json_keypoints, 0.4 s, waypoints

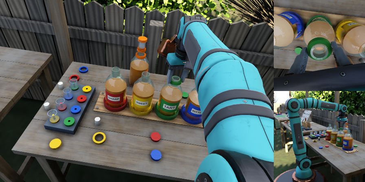R 510 -142 214, 0 0 -100, -3 100 0, 53. Camera -23 169 691, 70 -19 -69, -18 -98 9
{"arm": {"points": [509.9, -142.3, 334.1, 511.0, -178.7, 214.2, 508.9, -106.2, 214.1]}}

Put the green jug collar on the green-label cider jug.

{"arm": {"points": [510.5, -141.8, 320.0, 511.9, -175.1, 200.0, 510.0, -108.6, 199.9]}}
